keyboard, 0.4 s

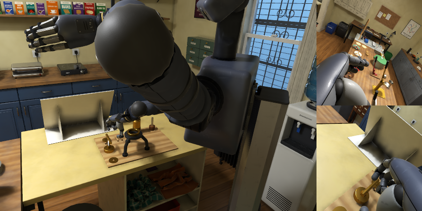R -200 594 1003, -22 97 3, -76 -19 61, 35, tips 15 12 111, 15 81 112, 6 44 74, -9 40 66, -21 39 60. L -269 79 621, -76 37 53, 60 9 79, 96, tips 15 12 123, 21 -106 124, 4 -106 125, -13 -107 122, -28 -104 102. Base. Camera 760, 2 39 92, 100 -4 0

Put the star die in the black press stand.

R> a2 f85 s2 k3 e6 l8
